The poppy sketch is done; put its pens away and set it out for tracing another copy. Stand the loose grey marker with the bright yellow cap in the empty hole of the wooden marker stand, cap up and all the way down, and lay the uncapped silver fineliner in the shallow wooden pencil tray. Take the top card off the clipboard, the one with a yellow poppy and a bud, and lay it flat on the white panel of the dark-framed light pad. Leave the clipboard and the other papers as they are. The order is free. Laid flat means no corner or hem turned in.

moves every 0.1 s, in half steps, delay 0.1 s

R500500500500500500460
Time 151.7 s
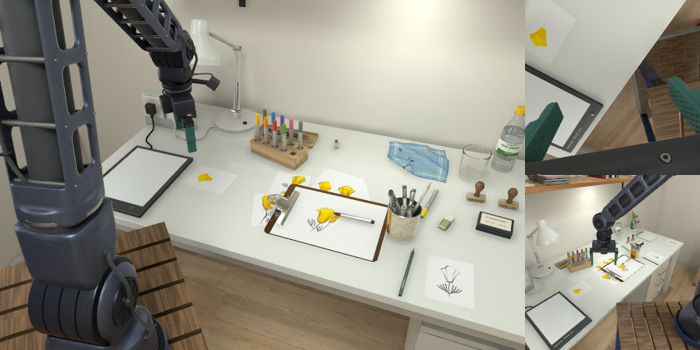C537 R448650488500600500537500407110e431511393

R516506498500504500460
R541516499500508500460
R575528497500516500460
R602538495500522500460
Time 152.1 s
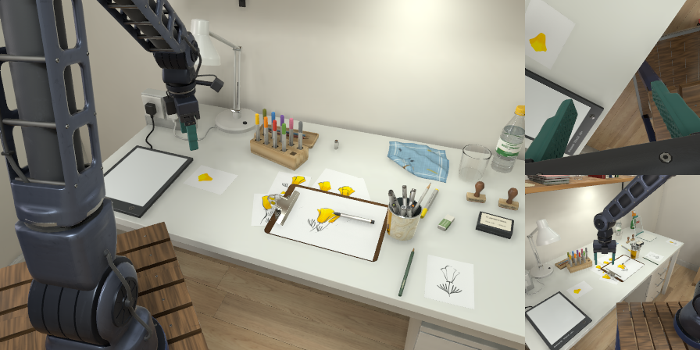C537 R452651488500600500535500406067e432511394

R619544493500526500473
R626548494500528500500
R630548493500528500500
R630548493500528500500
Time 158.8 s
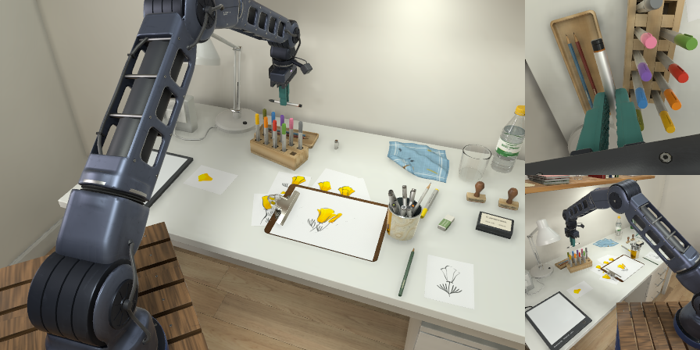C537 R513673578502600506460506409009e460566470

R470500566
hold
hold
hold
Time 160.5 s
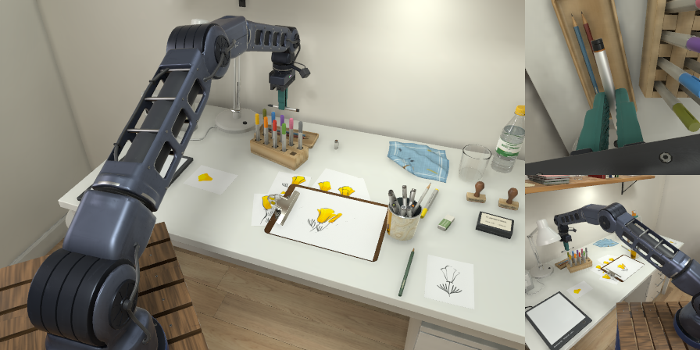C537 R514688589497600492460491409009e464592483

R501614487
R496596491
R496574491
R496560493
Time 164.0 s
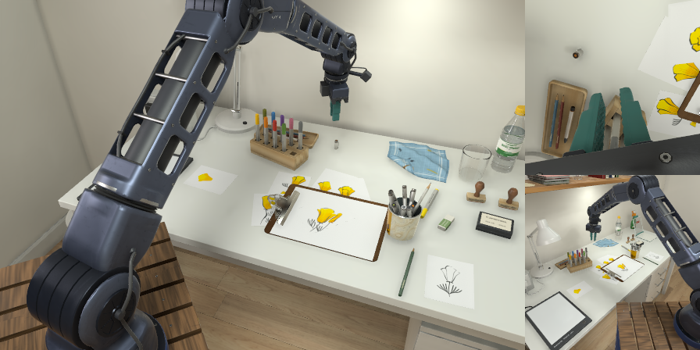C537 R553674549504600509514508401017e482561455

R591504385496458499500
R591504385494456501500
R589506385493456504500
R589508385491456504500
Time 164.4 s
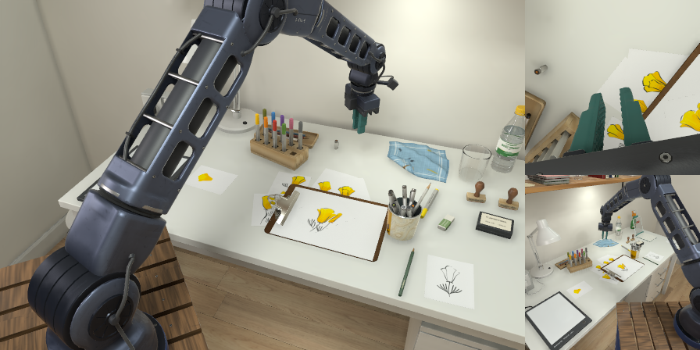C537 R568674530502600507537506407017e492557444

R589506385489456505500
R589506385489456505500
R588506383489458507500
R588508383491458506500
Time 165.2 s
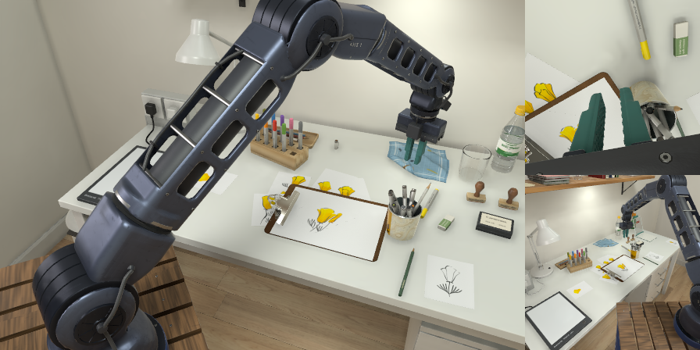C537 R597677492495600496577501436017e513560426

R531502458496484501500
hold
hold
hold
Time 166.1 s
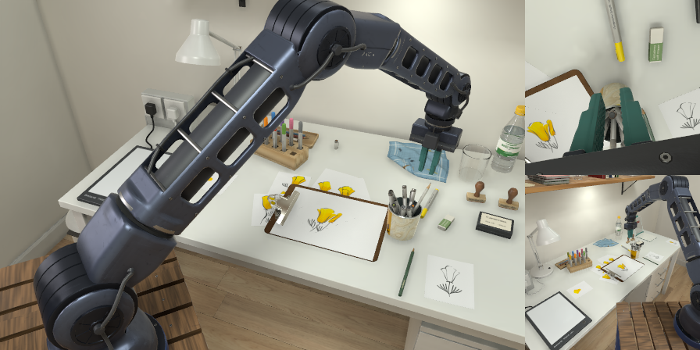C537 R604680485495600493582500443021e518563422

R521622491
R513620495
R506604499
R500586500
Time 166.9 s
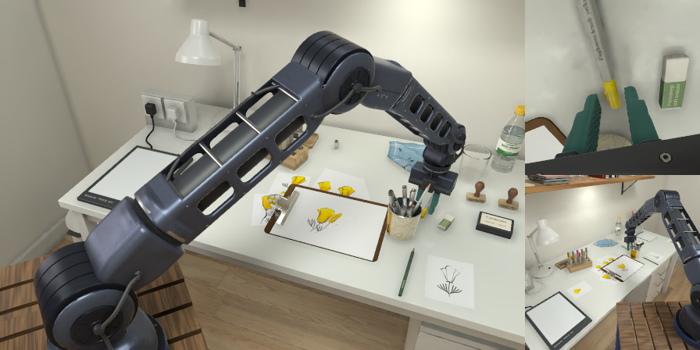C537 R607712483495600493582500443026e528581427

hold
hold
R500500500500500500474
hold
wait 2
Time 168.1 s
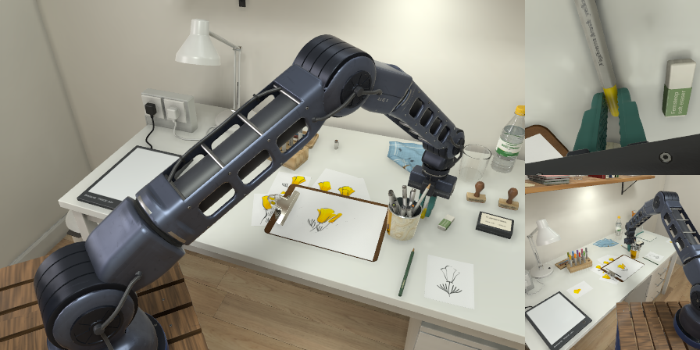C537 R607714483495600493582500443013e528582427

R507402511500498500500
R505382513498496500500
R496370517489482498500
R481374525481466496500
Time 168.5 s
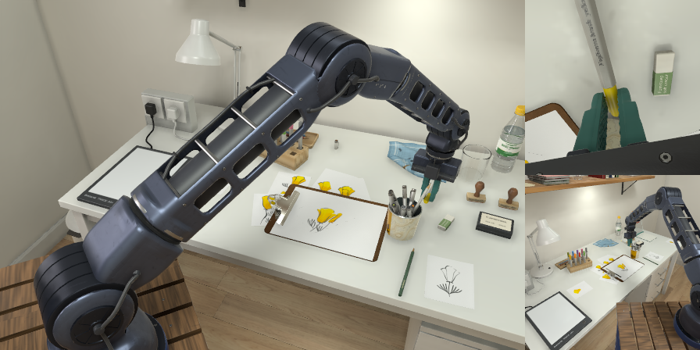C537 R608699485495600492583500444013e526577426

R463394529470446493500
R449420530461432492500
R441442530457424491500
R441450530455422490500
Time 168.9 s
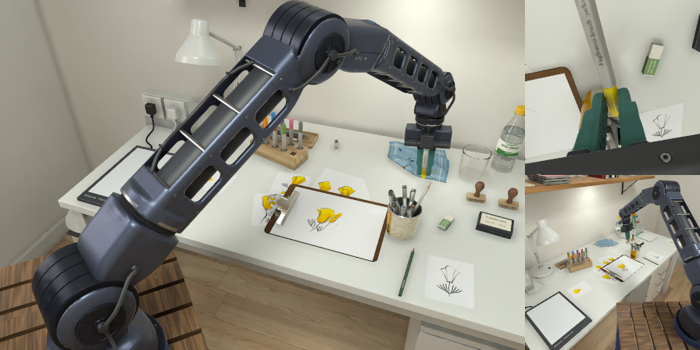C537 R602682490504597476596490472013e517568431

R442454532455420490500
R442452534455420490500
R442452536455420490500
R443452538455420490500
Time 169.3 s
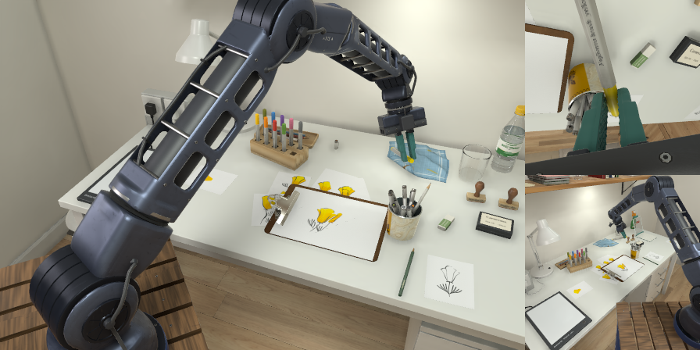C537 R592675495524588459596483521013e504563439

R443452540457420489500
R442452542457420489500
R434454544458420485500
R427460549461422480500
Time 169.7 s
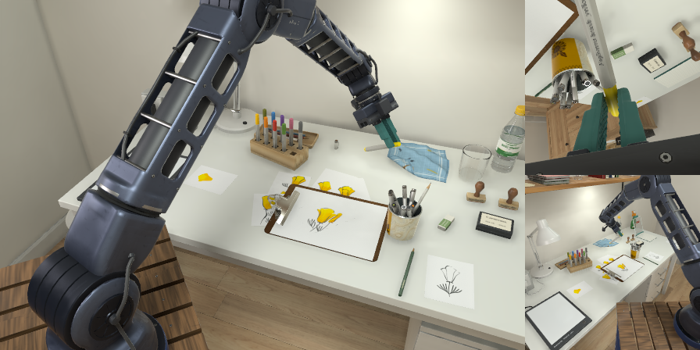C537 R583667501550574455575489565013e491556444

R412470555469422470500
R397482560479424464500
R384492565490428457500
R377498565498432455500
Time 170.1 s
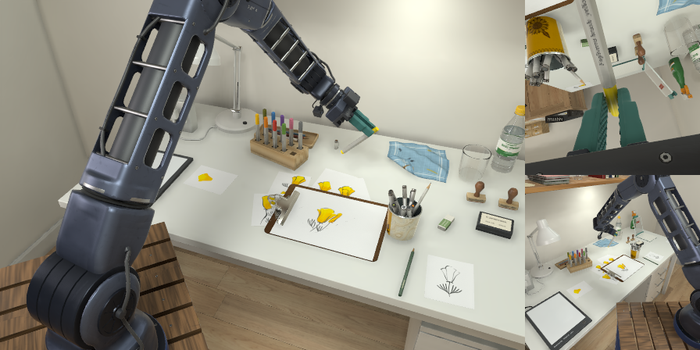C537 R569662510578557472538493592013e474548447

R374502568502434454500
R371504566504434454500
R370504567503432452500
R368504567505432452500
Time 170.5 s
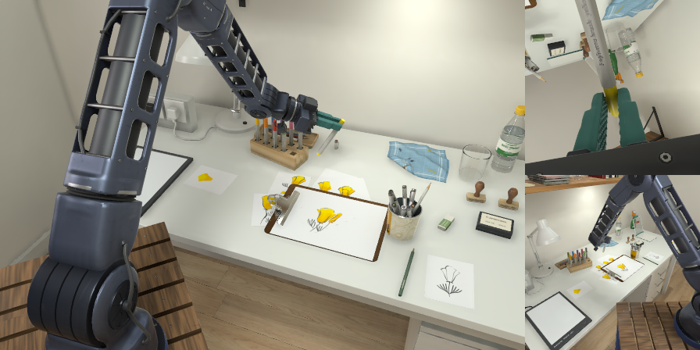C537 R548662521594534505499488599013e455544451

R364504568503432452500
R364504570503434452500
R370506569504436454500
R388510568505442458500
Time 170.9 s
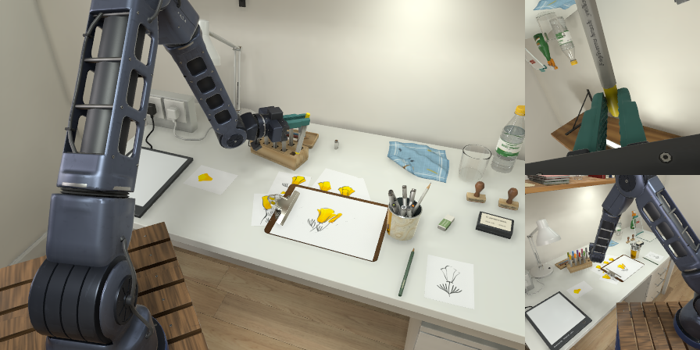C537 R526663532591508542459492591013e444546457

R435520566503456469500
R486528563503472479500
R524532552502486489500
R538530541
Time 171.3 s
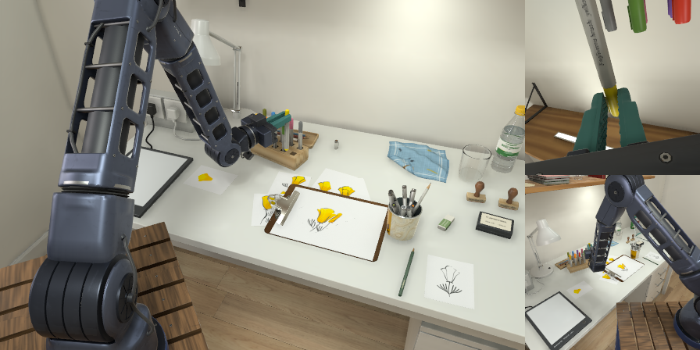C537 R515666543578492562438499578013e439555465

R529518526
hold
hold
hold
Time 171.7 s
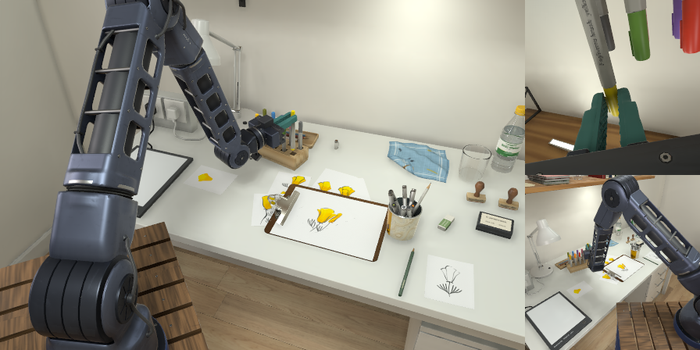C537 R520669547577491563436500577013e443560470

R502500500
hold
R502506498
R501514496
R501522496
R499524496
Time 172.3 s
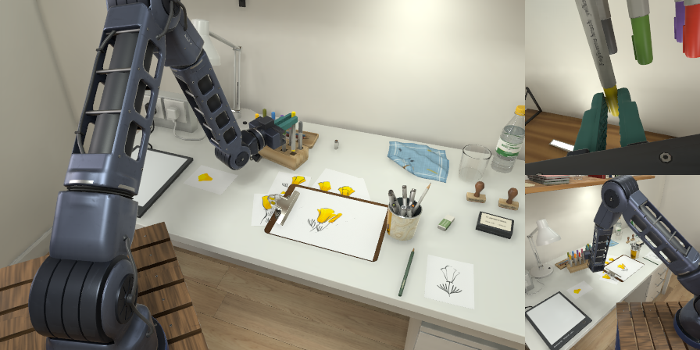C537 R520671547577491563436500577013e443561470

R500518498
R500510500
R500504500
hold
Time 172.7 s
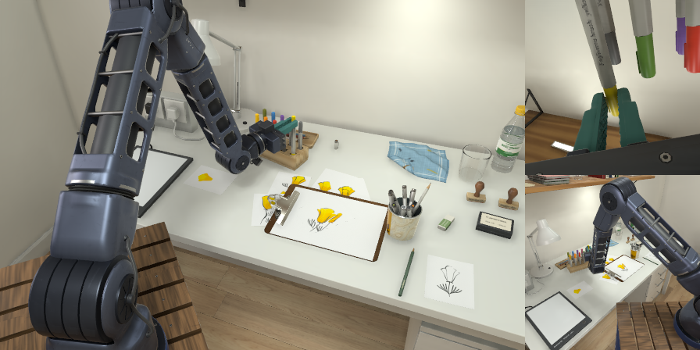C537 R520673547577491563437500577013e443563472

hold
R500514500
R500528500
R500540500
R500540500
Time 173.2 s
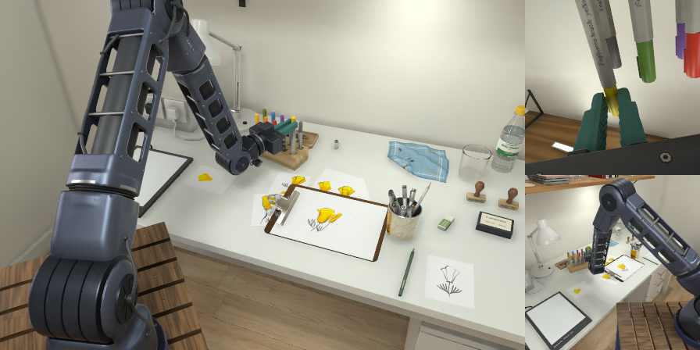C537 R520675547577491563437500577013e444565473

R500538500
R500534500
hold
R498510500
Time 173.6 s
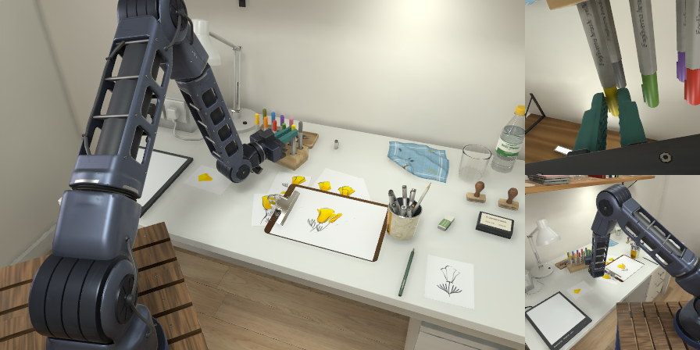C537 R520682547577491563437500577013e445570476

hold
hold
R500500500
hold
R500500500500500500511
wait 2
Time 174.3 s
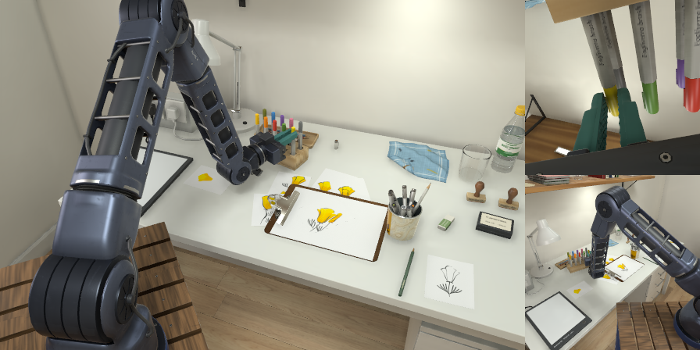C537 R520683547577491563437500577013e445571477

hold
hold
hold
R490496492
R472492478
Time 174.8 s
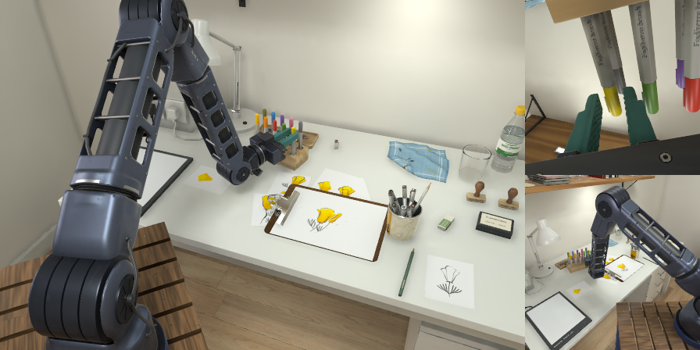C537 R520683547577491563437500577024e445571477

R466488459497506507500
R473486443496516517500
R499486431491530533500
R526488424488544546500
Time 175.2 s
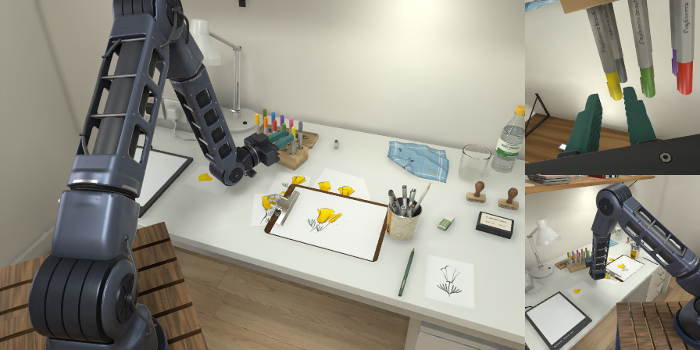C537 R515682541579494561439499579024e443567474

R545490420484552557500
R551492419482558564500
R551492417483558568500
R547490418483560568500
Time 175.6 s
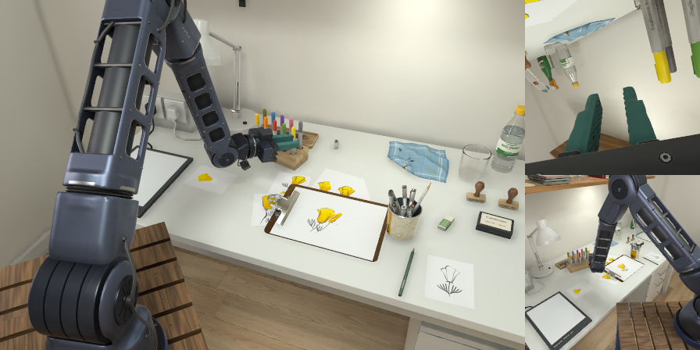C537 R521680528590522537464492593024e446552462

R544492416481558570500
R543492416481554570500
R540500421481536570500
R535510430483510568500e583464415
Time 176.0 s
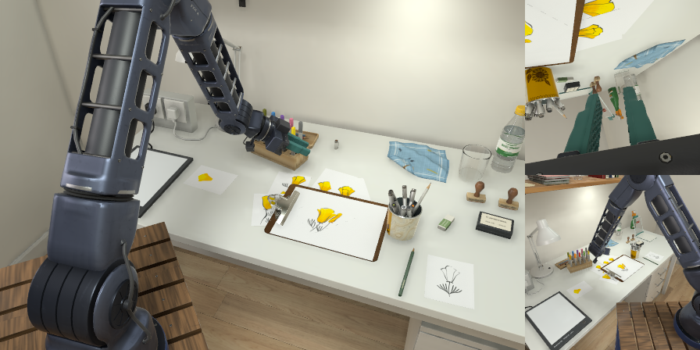C537 R529679514581558504499495600024e453541448

R534518441486488565500e591470414
R531524448489474560500e595478415
R530526450492468557500e596488419
R528526451492466555500e597496423
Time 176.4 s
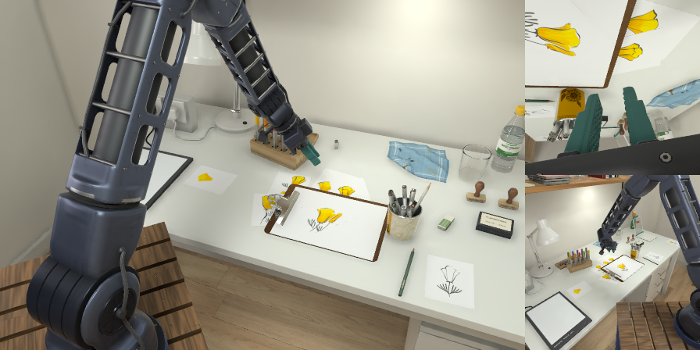C537 R534681504555583496500505600024e467535435

R528524451494464557500e602504424
R529524448492462557500e611516421
R530524450494462557500e619526420
R526522451494464555500e623536419
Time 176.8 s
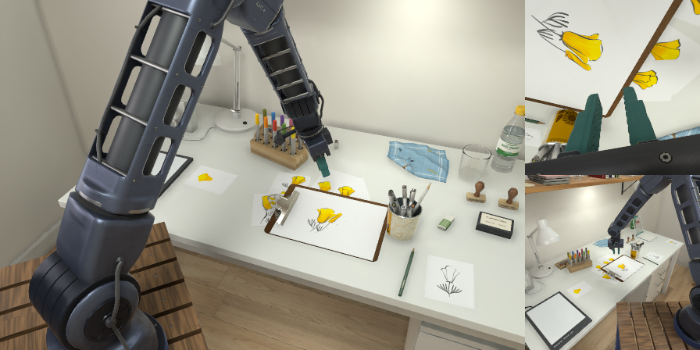C537 R539686495527596500478506597024e483535422

R520516463498472544500
R511508477498482527500
hold
R501502496
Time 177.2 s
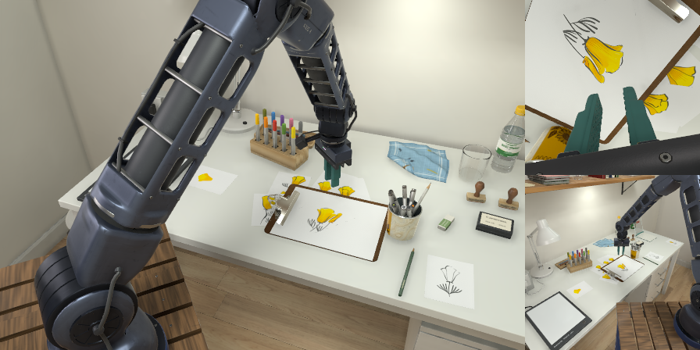C537 R542689489502600500461500592024e500540411

R502502498
hold
R498504498500500500526
R491522496
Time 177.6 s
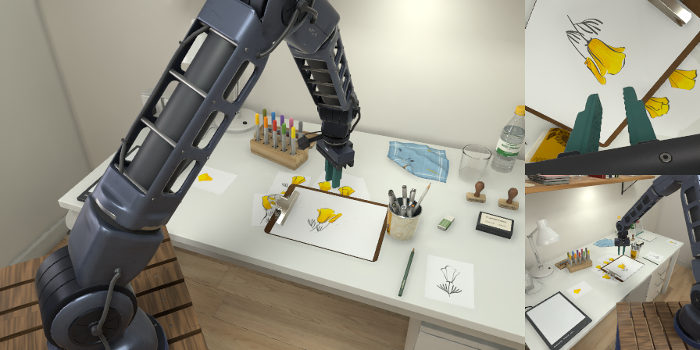C537 R542689488500600500460500592024e501541411

R479544490
R470570486
R463584482
R468584485
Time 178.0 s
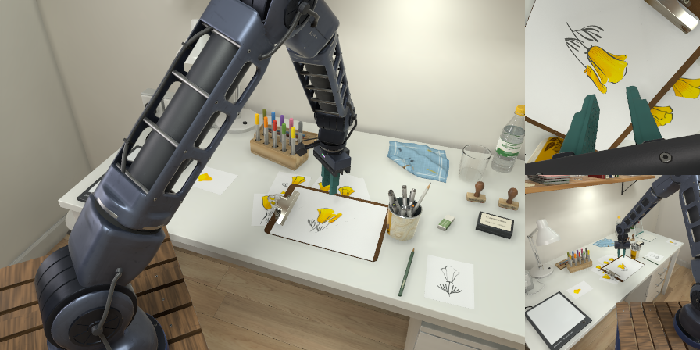C537 R540695487500600500460500592041e502543412

R473576488
R486564493
R493552495
R498542498
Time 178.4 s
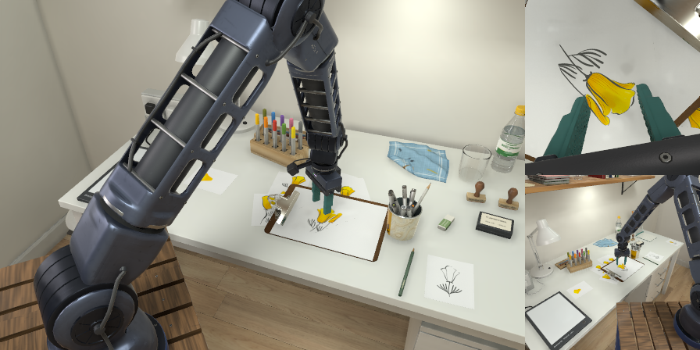C537 R535708485500600500460500592050e505548418

R500530500
R500518500
hold
hold
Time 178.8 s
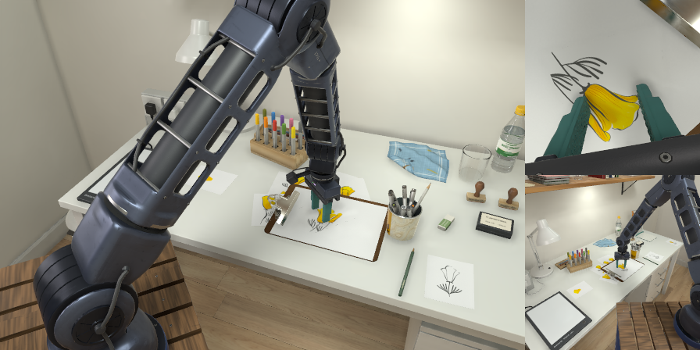C537 R535714485500600500460500592050e507551421

hold
R500500500
R500502500
hold
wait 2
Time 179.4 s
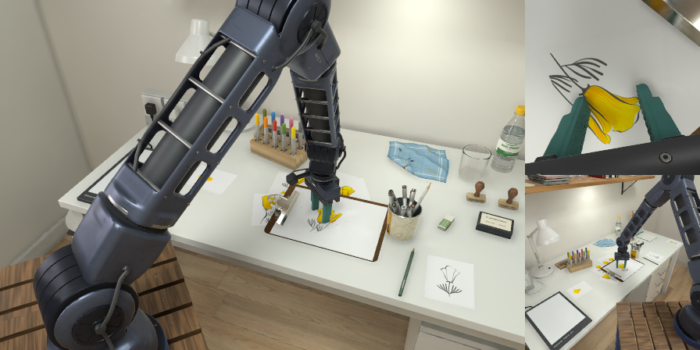C537 R535714485500600500460500592050e507551421

hold
R500502500
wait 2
R497500488500526500500
R495500477500552500500e474486512
R494500464500576500500e463480517
R495500460500582500500e463480517
R495500460500584500500e465480516
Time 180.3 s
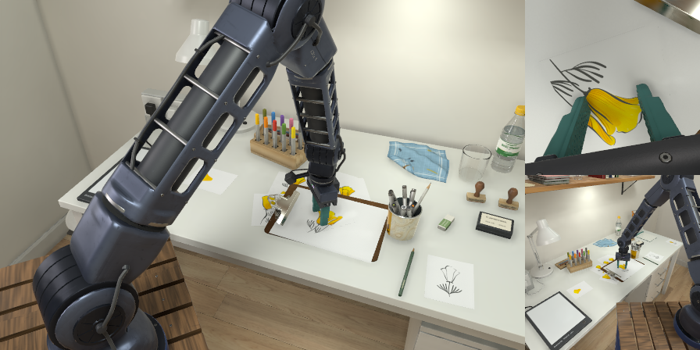C537 R534714482500600500482500598050e504550422

R495500460500584500500e464482514
R493500461500584500500
R493500459498584500500
R495500460498584500500
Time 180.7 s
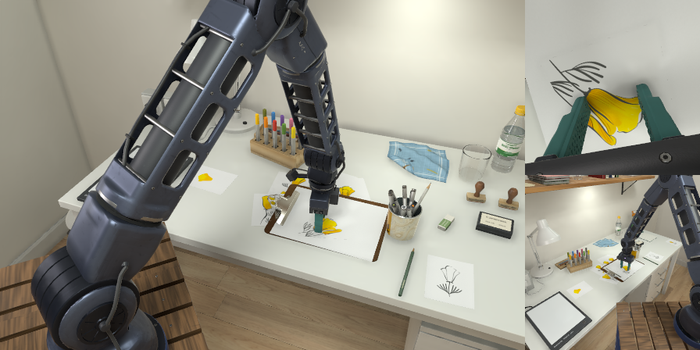C537 R533715475500600501530499595050e498546425

R495500460500584500500
R495500460500584500500
R493500461500584500500
R493500461500584500500
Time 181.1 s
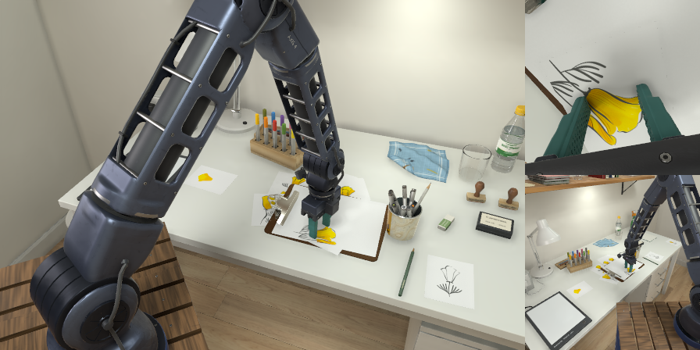C537 R533715469500600500571500570050e494544426

R495500460500584500500
R493500461500584500500e471492517
R495500460500584500500
R493500461498584500500
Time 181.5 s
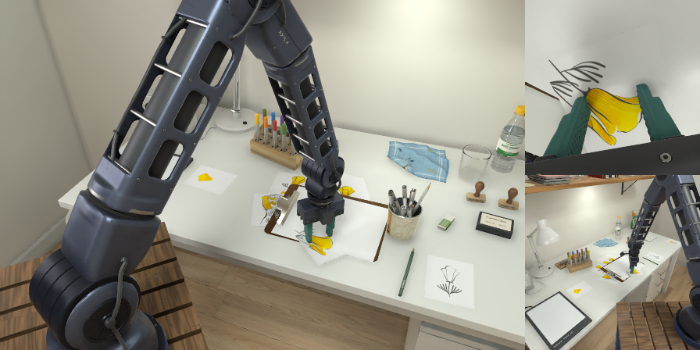C537 R532715462500600501596500529050e490543428

R495500460498584500500
R494500463500582500500
R495500458500578500500
R492504455500556500500
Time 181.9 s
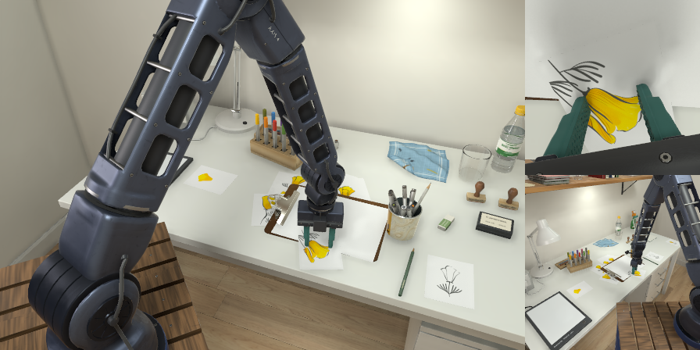C537 R531715456500600500598500481050e486542430

R492506448
R492506448
R494502454
R494500464
